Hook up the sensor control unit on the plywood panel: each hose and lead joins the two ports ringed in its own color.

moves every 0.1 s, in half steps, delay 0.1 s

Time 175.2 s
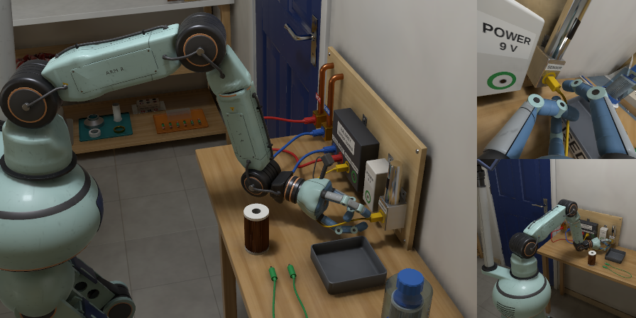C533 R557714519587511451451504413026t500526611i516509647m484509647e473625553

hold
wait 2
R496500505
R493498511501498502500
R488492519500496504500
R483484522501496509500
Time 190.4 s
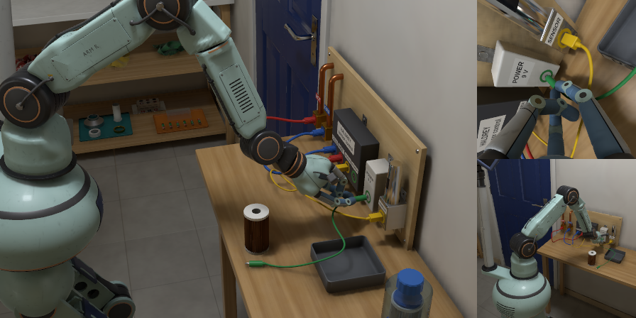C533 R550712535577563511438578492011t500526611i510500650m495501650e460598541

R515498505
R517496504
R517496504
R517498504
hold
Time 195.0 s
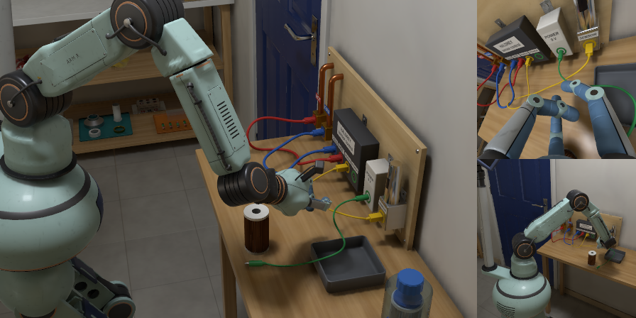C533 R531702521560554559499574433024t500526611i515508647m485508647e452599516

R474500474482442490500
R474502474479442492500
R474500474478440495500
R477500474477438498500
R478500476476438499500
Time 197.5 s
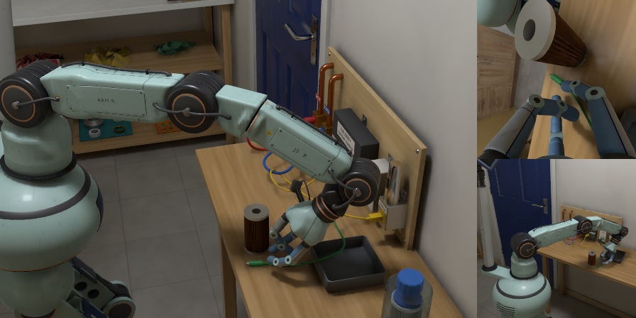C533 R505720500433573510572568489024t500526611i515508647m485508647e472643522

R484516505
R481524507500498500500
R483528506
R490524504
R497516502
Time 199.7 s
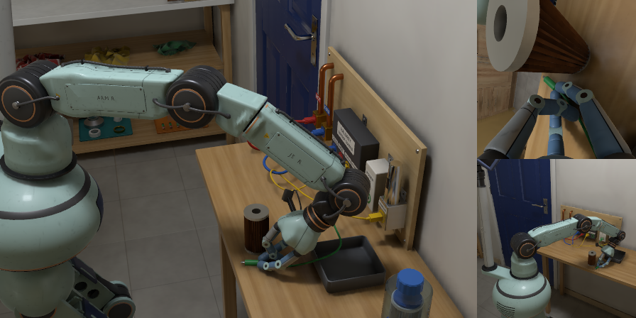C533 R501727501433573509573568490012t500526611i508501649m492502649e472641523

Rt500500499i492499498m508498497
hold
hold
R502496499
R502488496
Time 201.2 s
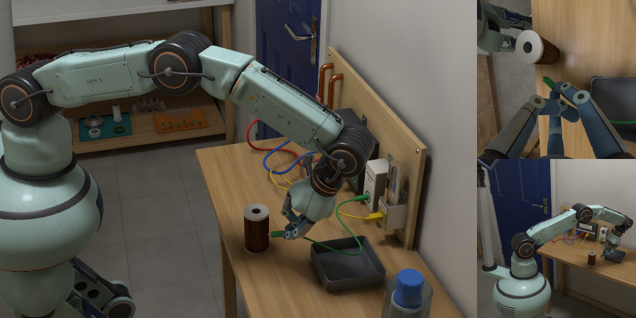C533 R516706501463589527582545465012t500526610i507500650m492501650e465620519

R520488525518558484500
R514496526521562489500
R513498528522564493500
R513498528522562498500
R514498529522562501500
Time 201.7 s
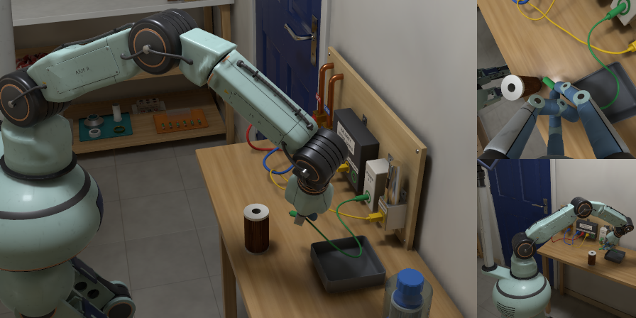C533 R523702509497585552558544432011t500526610i507500650m492501650e458608516

R514498529523564502500
R514496529522564505500
R515498531521562508500
R515500535522562510500
R514500538522562512500
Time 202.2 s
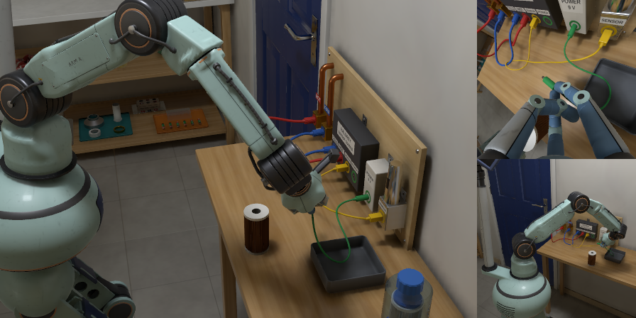C533 R528701517529574560511560421012t500526610i507500650m492501650e454600517

R513500544523560514500
R514502548521560515500
R513504551522558517500
R513504551522556517500
R513506555521556518500
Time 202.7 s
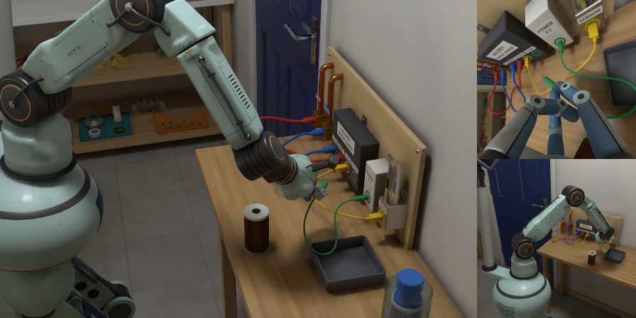C533 R532702529552568552461573443011t500526610i507500650m492501650e452593526

R515508557519554519500
R515516561522552519500
R516520563521550518500
R519526561518542517500
R521528553514534515500
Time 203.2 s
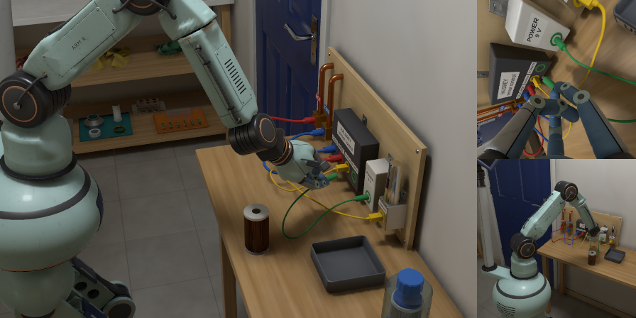C533 R537705544562570536430570486011t500526610i507500650m492501650e452589539

R522528538511526510500
R519522526506516506500
R515514512504510502500
R510508505
R506504501
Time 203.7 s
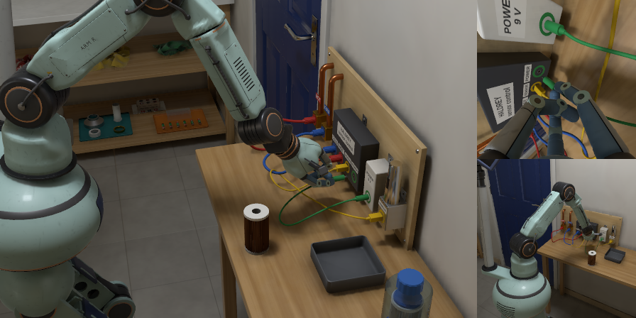C533 R542712553563572529423564508011t500526610i507500650m492501650e456593546

R503500501500500500500
hold
hold
hold
R506500501500504500500
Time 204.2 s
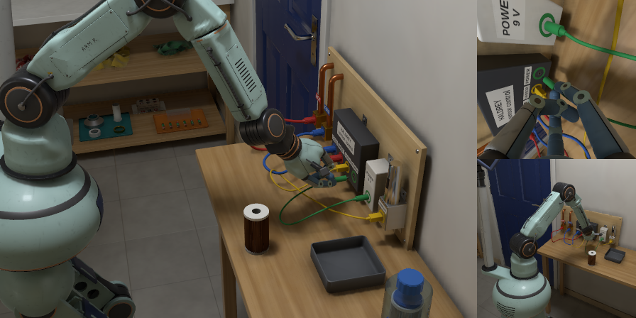C533 R543712553563572529423564508011t500526610i507500650m492501650e457594546

R509500504500506500500
R512498504500506500500
R512498504500504500500
R511500503
R508500502
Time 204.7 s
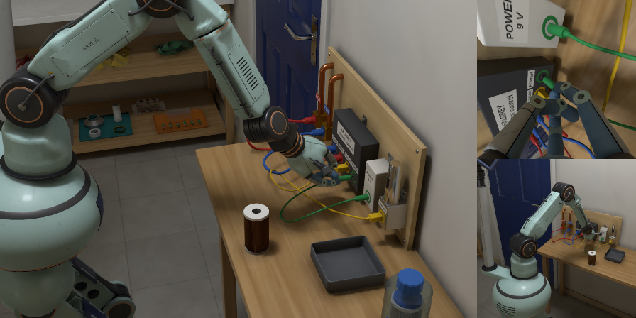C533 R545712554564572526424564512011t500525610i507500650m492501650e457594547

hold
R503500501
hold
hold
hold
R503500501
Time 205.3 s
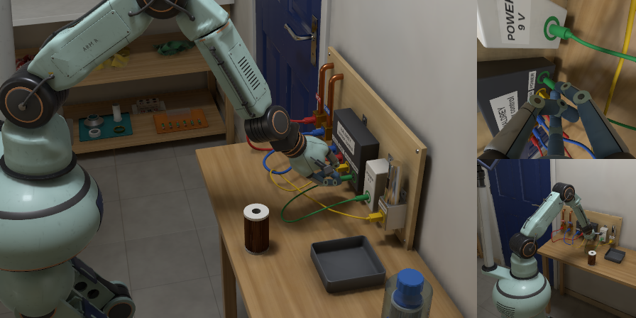C533 R546712554564572526424564511011t500526610i507501650m492502650e458594547

R506500501
R507500500
hold
R506500501
hold
hold
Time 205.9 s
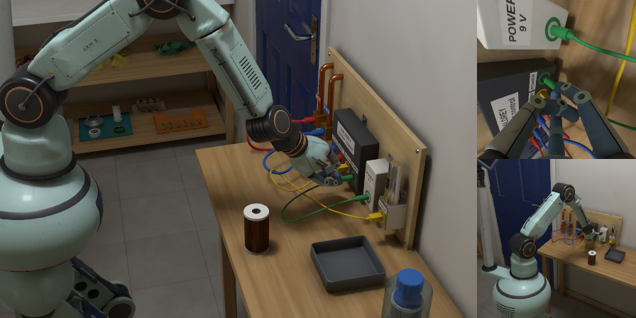C533 R546712554564572526424563512012t500526610i508502650m493503650e458595547

hold
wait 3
R507498500
R513498501
R514498503
R515498505
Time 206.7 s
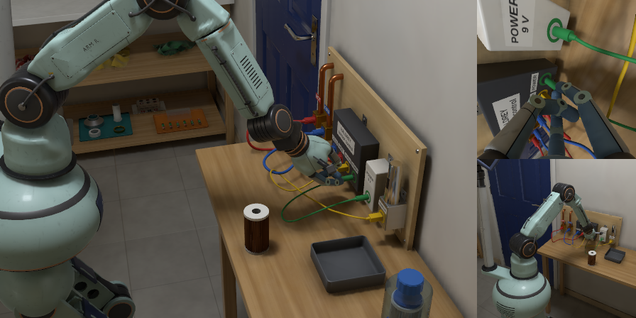C533 R547711554564572526423563511012t500525610i508502651m494505650e458595547

R517498504m506494496
R515500502
R513498501
Rm506492496
Rt500500501
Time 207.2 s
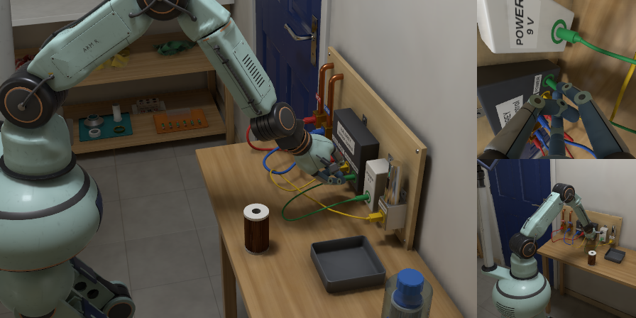C533 R549711555564573526423563511013t500526610i507504651m493506650e458595547

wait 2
R506504501
R500504500
R496506500
R493506500
R494504499t500500499
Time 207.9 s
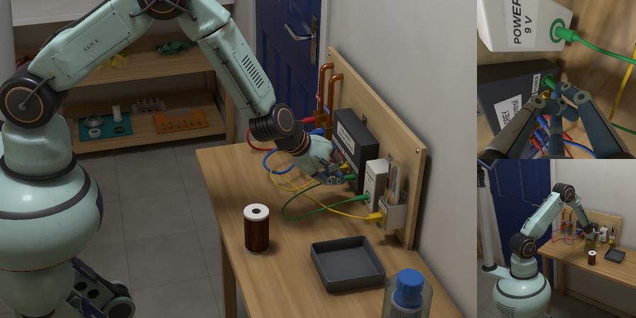C533 R548711555564572526424563512011t500526611i507501650m493503649e458595547

Ri494501498m506498497
Ri494500499m506500498
Rt500500501i494499499
Ri504503500m492505500
Ri511507501m489506500
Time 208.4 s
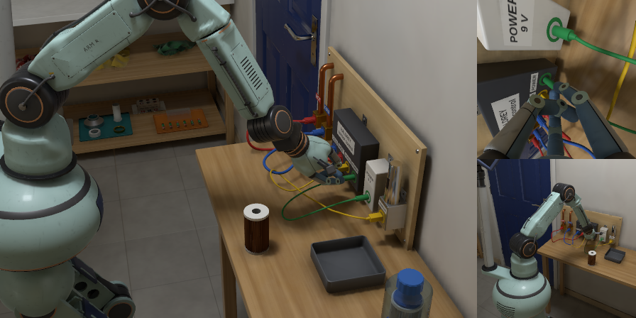C533 R547712554564572526424564512010t500526610i506499650m493500649e458595547

Rm489506500
Ri510507500m493505500
Rt500500499i503504498m499503499
Ri500503497m502502499
Rm502501499
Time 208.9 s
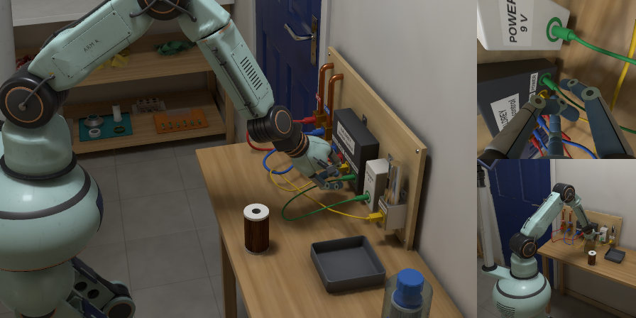C533 R547712554564572526424564512025t500526611i516506649m483507648e458595547

hold
Ri500501499m501501499
Rt500500501
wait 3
R497496499
R495490496
R487482491500502500500
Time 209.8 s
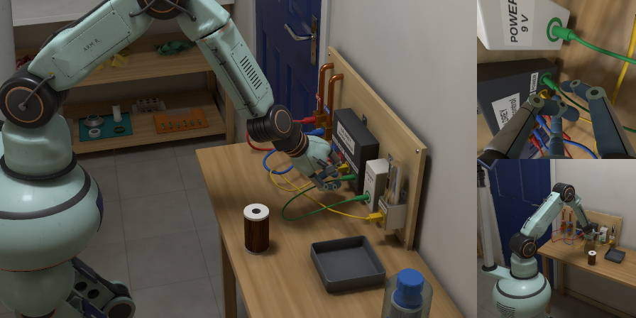C533 R547711554564572526424564511024t500526611i515508647m485509647e458595547

R479474489
R466462488
R454454487
R443448484
R434448482499500503500
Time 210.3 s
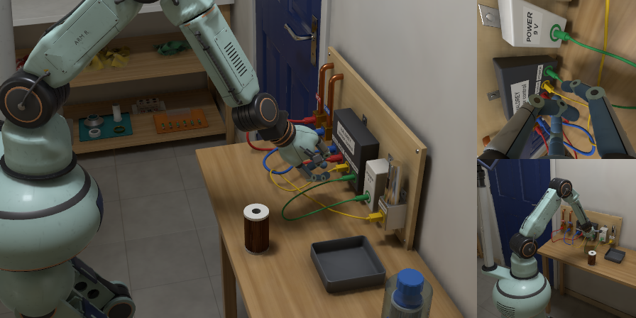C533 R538702551565572525424564512024t500526611i515508647m485509647e451586547

R432448481
R433450483501498502500
R440456488
R451466490
R468478494500500500500
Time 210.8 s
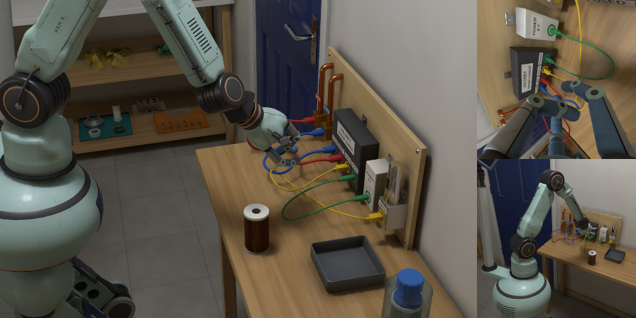C533 R521688547564572526424563512024t500526611i515508647m485509647e435573546

R481486496
hold
R499498498
hold
hold
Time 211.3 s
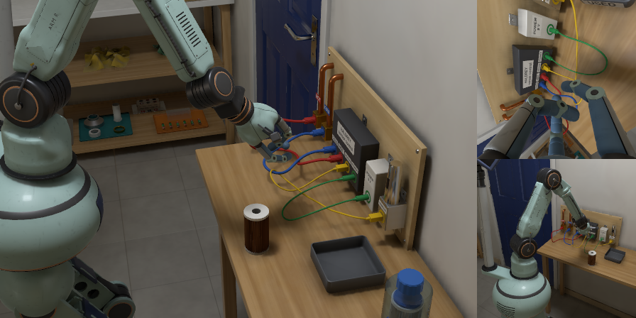C533 R517686546564572526424563512024t500526611i515508647m485509647e430570547

hold
Rt500493512i511507500m490506500
Rt500479526i515509501m485508501
Rt500475525i525515505m475514505
Rt500477515i525515503m475514503
Rt500470515i525515501m475515501
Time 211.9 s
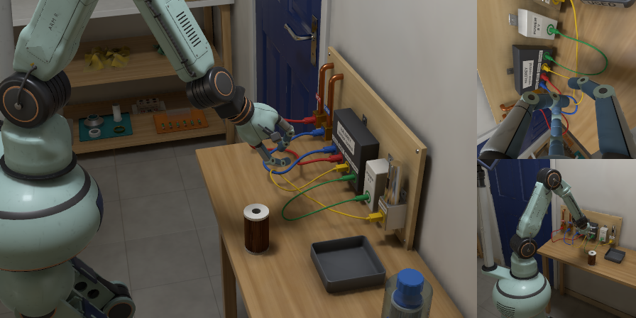C533 R517686546564572526424563512034t500509633i529517649m472516649e430570547

Rt500459515i522513497m477513497
Rt500458512i518510496m481511496
Rt500462504
Rt500468497
Rt500473494
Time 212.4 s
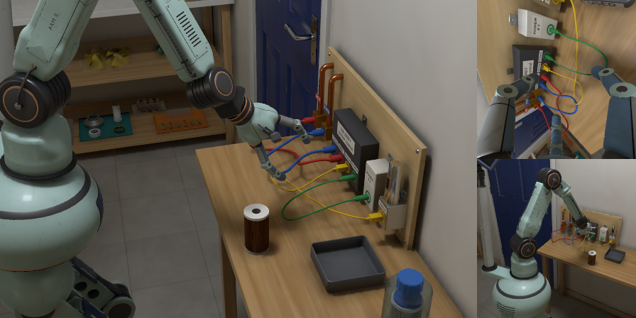C533 R517686546564572526424563512108t500454652i560535648m440535647e430570547

hold
hold
hold
hold
hold
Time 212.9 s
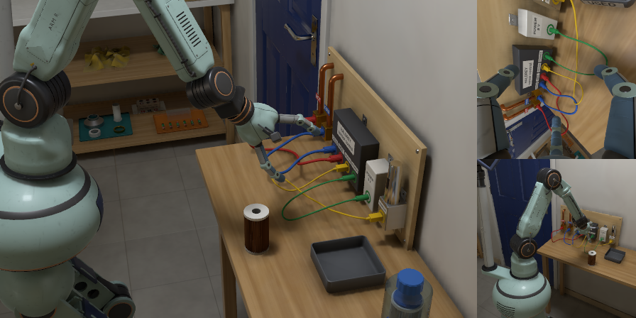C533 R517686546564572526424563512129t500428647i563536647m437536647e430570547

hold
hold
hold
hold
hold
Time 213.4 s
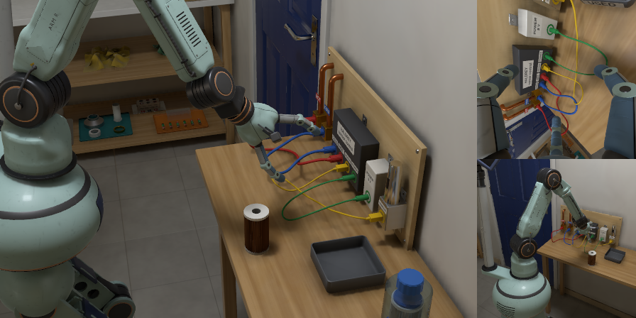C533 R517686546564572526424563512129t500428646i563536647m437536647e430570547

hold
hold
hold
hold
hold
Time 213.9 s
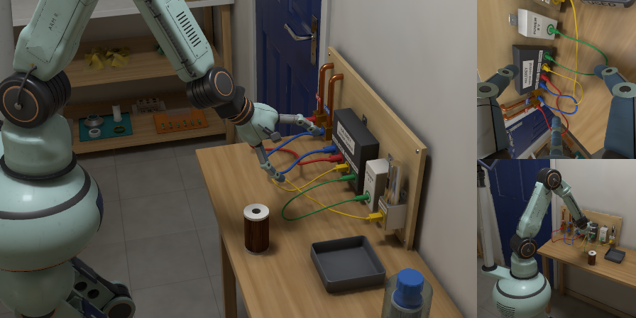C533 R517686546564572526424563512129t500428646i563536647m437536647e430570547

done
